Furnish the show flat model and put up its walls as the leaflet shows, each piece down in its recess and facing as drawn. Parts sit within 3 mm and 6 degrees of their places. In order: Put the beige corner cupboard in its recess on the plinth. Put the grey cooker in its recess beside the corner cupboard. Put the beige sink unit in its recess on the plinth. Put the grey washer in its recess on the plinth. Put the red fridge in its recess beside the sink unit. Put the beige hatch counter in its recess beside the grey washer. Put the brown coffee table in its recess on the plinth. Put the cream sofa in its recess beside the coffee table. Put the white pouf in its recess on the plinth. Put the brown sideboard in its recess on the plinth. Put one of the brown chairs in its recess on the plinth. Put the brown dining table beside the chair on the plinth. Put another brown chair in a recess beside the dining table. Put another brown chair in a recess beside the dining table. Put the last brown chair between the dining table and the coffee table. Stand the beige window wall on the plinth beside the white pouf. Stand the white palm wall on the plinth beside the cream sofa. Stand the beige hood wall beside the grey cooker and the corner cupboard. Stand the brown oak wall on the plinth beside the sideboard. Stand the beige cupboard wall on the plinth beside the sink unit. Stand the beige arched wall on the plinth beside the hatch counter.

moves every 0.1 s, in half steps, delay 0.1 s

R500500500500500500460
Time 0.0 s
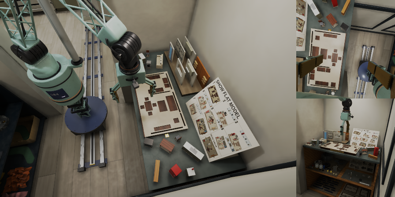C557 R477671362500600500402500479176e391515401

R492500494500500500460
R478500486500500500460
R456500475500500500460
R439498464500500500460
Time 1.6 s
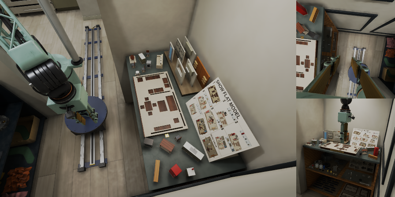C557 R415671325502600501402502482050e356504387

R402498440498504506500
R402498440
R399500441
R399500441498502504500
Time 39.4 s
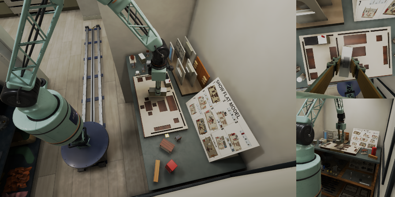C557 R510707406502600498500498400036e438529389

R482510616504476502500
R483512619504478500500
R482514616504482500500
R484514606504486500500
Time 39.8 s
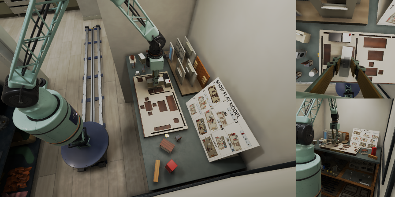C557 R507709427502600498514498401036e437531399

R486514596503490499500
R490512576
R492514555
R496512535
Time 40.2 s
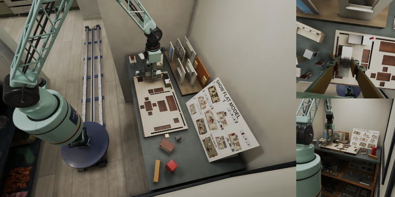C557 R504712445503600498520497402036e435535411

R499510523
R500508511
R499506502502498501500
hold
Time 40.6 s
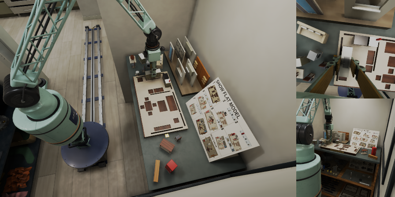C557 R504714449503600499521499402036e436537415

R501500498
hold
R500500500
hold
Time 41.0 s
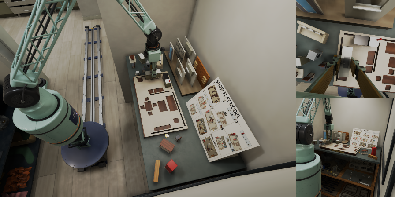C557 R504714449502600500521499402036e436537415

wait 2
R500500500
R499504502
R498506504
R499506502
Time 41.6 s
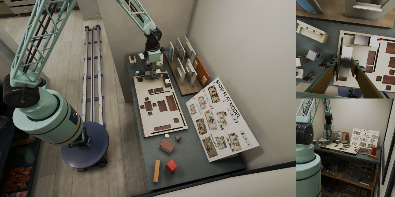C557 R504715449502600500521499402036e437538415

R498506499
R498506499
R498506499
R500504500
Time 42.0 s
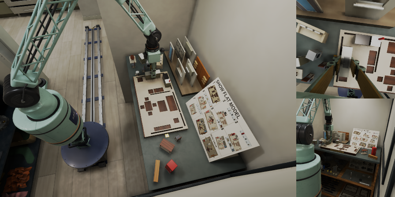C557 R503716449502600500521499402036e437538415

R502504501499500502500
R502506501498500504500
R502506501498500504500
hold
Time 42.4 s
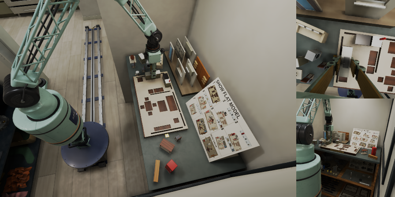C557 R503718449500600499521499402036e439540416

hold
R500502500500500500511
hold
hold
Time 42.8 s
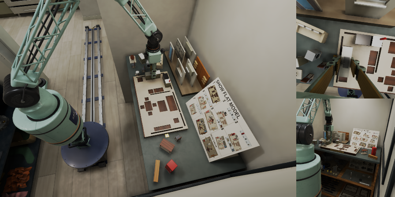C557 R503718449500600499521499402043e439540416

hold
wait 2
R500484500
R500466500
R500444504
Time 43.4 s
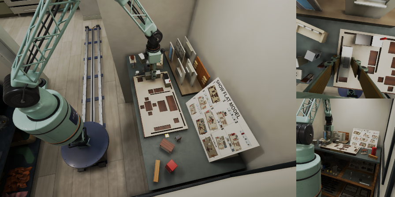C557 R503717449500600499521499402047e438540416

R497432512499502502500
R493422532499504502500
R488422554499510502504
R482454579499520502500
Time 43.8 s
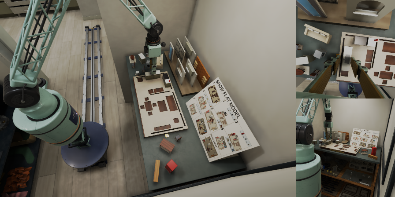C557 R503702453500600499519499402047e429531415

R479492597499528502500
R477528601500532500500
R480540596502530501500
R481544581504526500500
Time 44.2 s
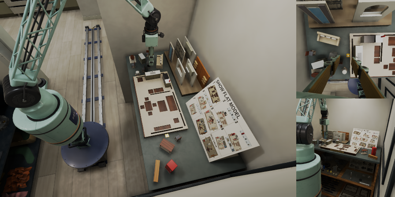C557 R498700472500600498499498400051e428536426

R487546568504518500500
R489542547503510499500
R493536532
R496528514
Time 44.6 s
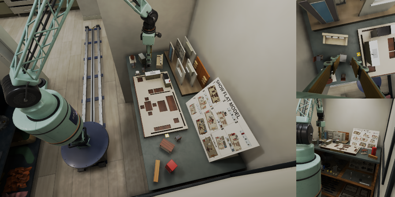C557 R496709484500600498488498401051e429542435

R498520506
R499514502
R499510502
hold
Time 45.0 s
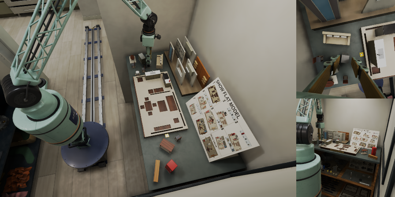C557 R496713486500600499488499401051e430544436

hold
hold
hold
hold
R500520500
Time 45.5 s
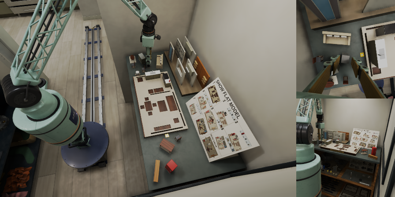C557 R496713486500600500488500401051e430544436

R499538502
R499548502500502500500
R497538501
R498526499
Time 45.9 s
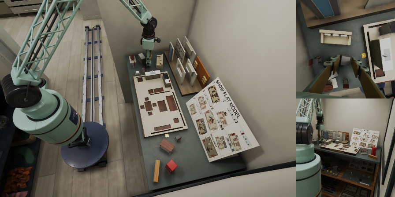C557 R495721486500600499487499401051e433549438

R500516500
hold
hold
R500500500502500501474
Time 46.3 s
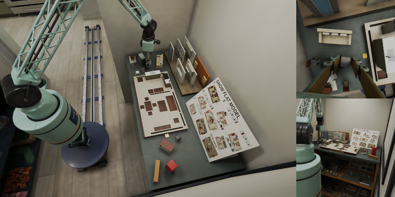C557 R495723486500600500487500401051e434550438

hold
R500500500500500500500
hold
hold
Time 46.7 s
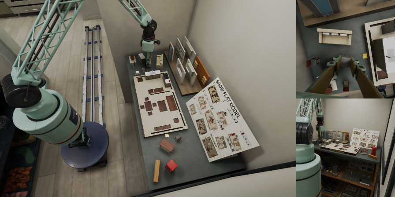C557 R495723486500600500487500401035e434550438

hold
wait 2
R500486494
R501468487
R500444474
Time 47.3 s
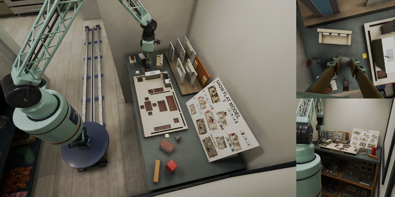C557 R495722485500600500487500401035e433549438

R503430462
R503418445499502502500
R506414433499506502500
R506422424498522504500
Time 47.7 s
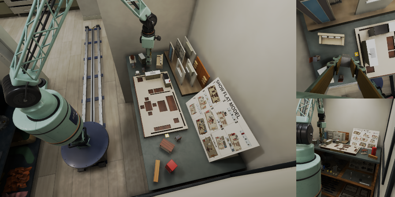C557 R496705475501600501486501401035e427536426

R505436420497540503500
R506456418497552503500
R505468415497556503500
R508480414497558501500
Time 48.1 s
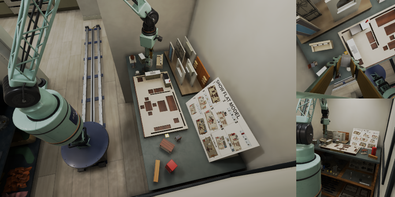C557 R497694458500600501454501411035e424527414

R506490412497558501500
R506500412497558501500
R505506411497558501500
R506514414497558501500
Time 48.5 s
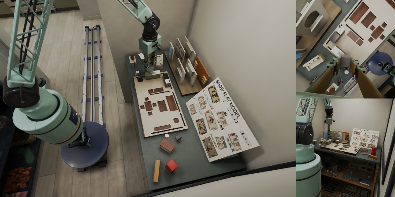C557 R498694440500600501422501437035e425523404

R506520414497558501500
R506528414496556500500
R504540417496550498500
R504552428498534499500
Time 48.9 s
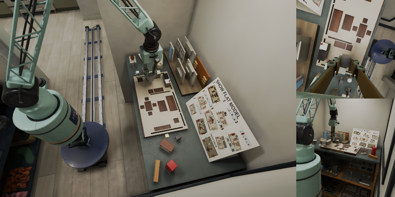C557 R499699423500600501404500473035e429524396

R503562441498516499500
R503558462
R501548483
R500534494
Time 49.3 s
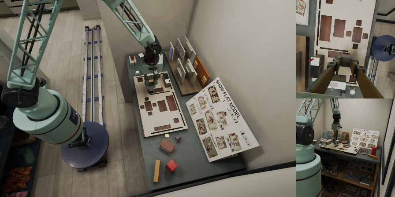C557 R500711414499600501402499480035e436529393

R501524498
R498514499
R498508499
R500506500
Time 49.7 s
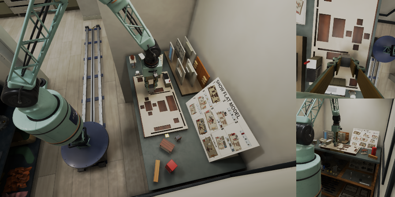C557 R500715414500600500402500480035e438531394

hold
hold
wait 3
R499504502
R499506502
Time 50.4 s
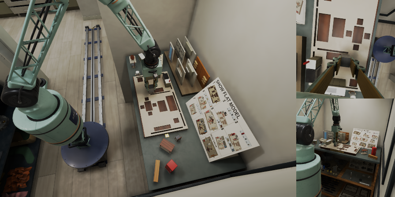C557 R500715414500600500402500479035e439531394

R499508502
R500508500
R500508500
R500508500
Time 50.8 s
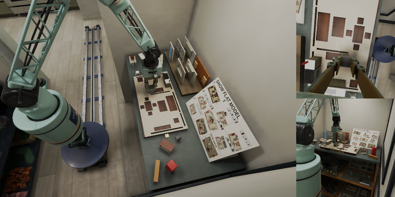C557 R500717414500600500402500479035e440533394

R500506500
R500506500
hold
hold
R500502500500500500510
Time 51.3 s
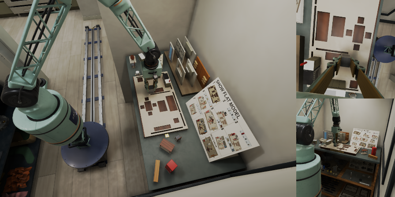C557 R500718414500600500402500479035e440533395

hold
hold
hold
hold
hold
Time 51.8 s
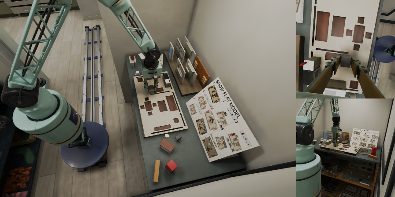C557 R500718414500600500402500479045e440533395

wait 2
R501482498
R500464496
R503440482
R509430463500500500510
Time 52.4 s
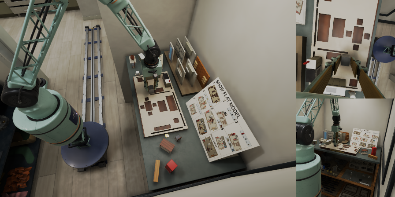C557 R500712413500600500402500479045e436529393

R517430433499498502500
R521440409499496502500
R525458393497492501500
R526472385496490500500
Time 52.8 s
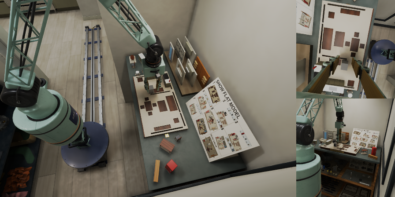C557 R503700399500600501403500477055e432523384

R527482383494488500500
R528492382494488500500
R528494382492486499500
R528496382492486499500
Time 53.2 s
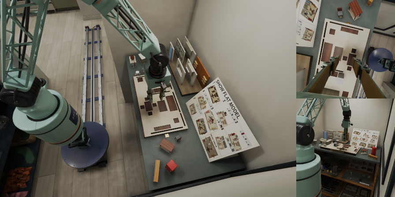C557 R509696372501600499405500468055e432522368

R528496382492486499500
R528494380493486497500
R528494380491486496500
R526494381491488496500
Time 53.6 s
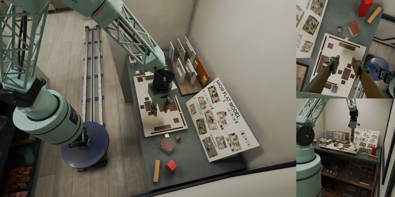C557 R515695348502600496409500458055e434523355

R528496382491488496500
R527496379493486497500
R528494382493486497500
R528494382493486497500
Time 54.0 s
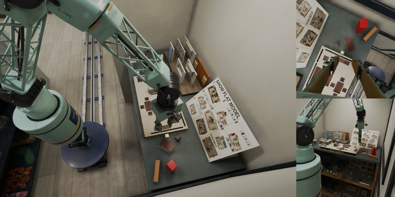C557 R520693324504600494414500450055e435525343

R528494382491486496500
R528496380491488496500
R528498382493488495500
R528502382493488495500
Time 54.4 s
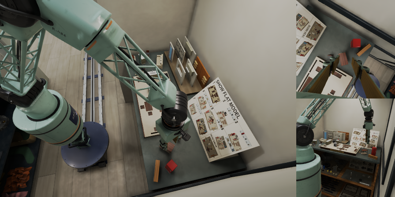C557 R526692300506599492419500442055e436528331

R525506389
R526510400494496498500
R522516422
R517522444
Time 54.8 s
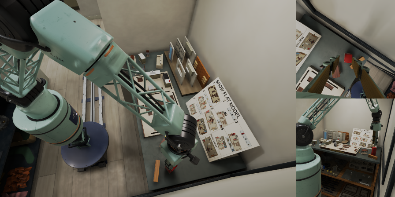C557 R531694280507599491421500438055e439534320

R509522467
R505520483
R503514493
R502510496
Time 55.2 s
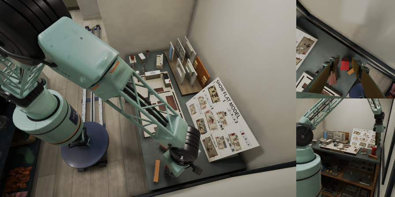C557 R532698275508599490421500438055e441537317

hold
hold
hold
hold
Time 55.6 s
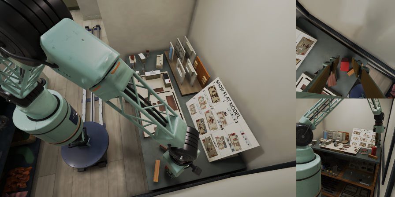C557 R532698275508599489421500438055e442537317

hold
R498488504
R494478508502498501500
R487480516510494508500
R480492522516490513500
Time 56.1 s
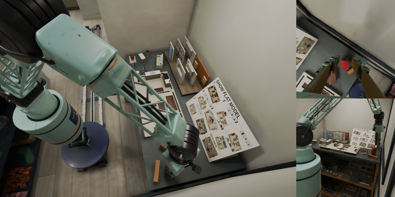C557 R530695276507599491422500437055e440536318

R482508523516492513500
R483512519511494509500
R491514511507498505500
R496516505
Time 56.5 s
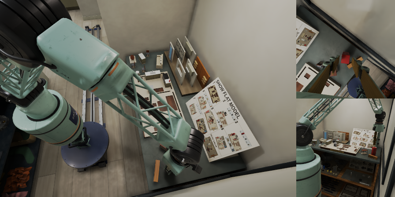C557 R527697280501600499425500434055e442538316

R497512501
R500510500
hold
R500500500
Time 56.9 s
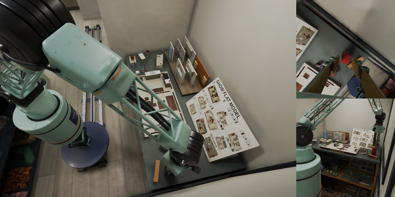C557 R527699280500600500425500434055e443539315

hold
hold
hold
R500516500
R500534500
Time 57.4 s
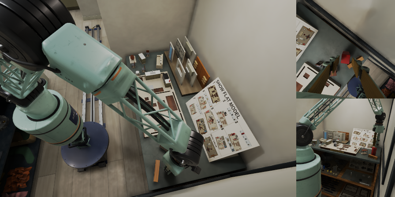C557 R527699280500600500425500434055e443539315

R500548500
R500548500
R500540500
R500530500
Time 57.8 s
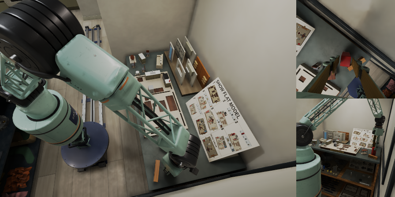C557 R527709280500600500425500434055e447544313

R500516500
R500510500
hold
hold
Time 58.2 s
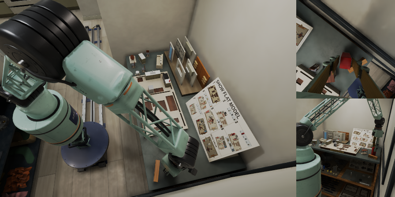C557 R527712280500600500425500434055e448546313

R499498502500500500475
R500500500
hold
hold
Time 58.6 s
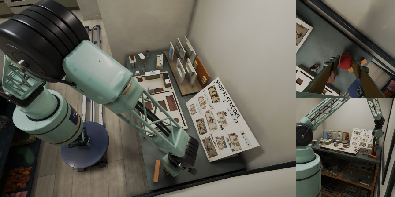C557 R527712280500600500425500434040e448546313

hold
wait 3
R499484502
R498466506
R491442516
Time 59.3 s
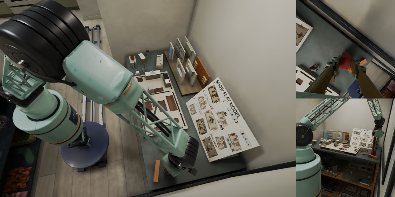C557 R527710281500600500425500434039e447544314

R483432530
R470434557
R458446580501502503500
R449464596501506503500
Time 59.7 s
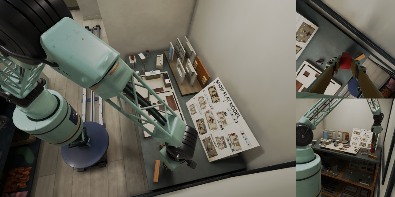C557 R523697289501600499425501434039e438532322

R446478599501508503500
R447492601503508503500
R446500603505510504500
R446504603503512503500
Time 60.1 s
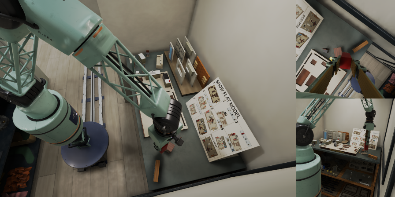C557 R512694309502600499421500438039e431523334

R446506603503512503500
R450504605503512503500
R454506606503512503500
R455504607503512503500
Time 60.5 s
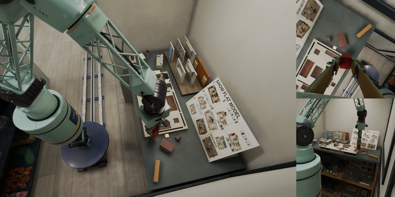C557 R501695330501600498416500446039e426518346

R457506608504512502500
R459506609506512502500
R461504609506512502500
R465504611504512502500
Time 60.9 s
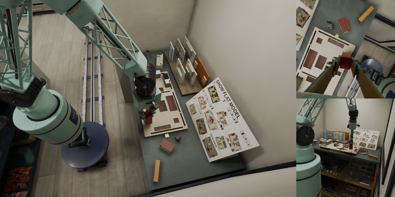C557 R494696349501600498412500452039e423515355

R468506612504512502500
R470506613504512502500
R473506612504512502500
R476504614504512502500
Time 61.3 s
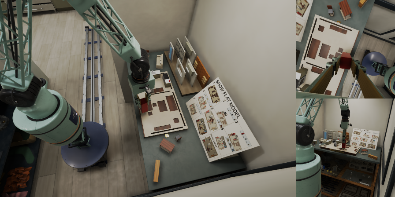C557 R486697375501600498408500461039e420514371

R482504616504512502500
R486504618506512502500
R488506616506512502500
R489506615506512500500
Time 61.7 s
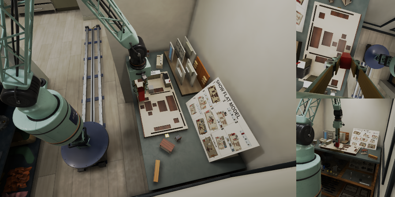C557 R482698398500600498405500470039e419515385

R491506615504510500500
R491506615504510500500
R491508615504508502500
R492510607504506502500
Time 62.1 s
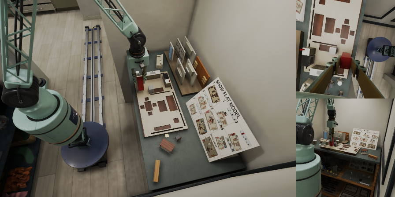C557 R480699422500600498403500477039e418517399

R493510595
R493510573504502500500
R497510553
R499510534
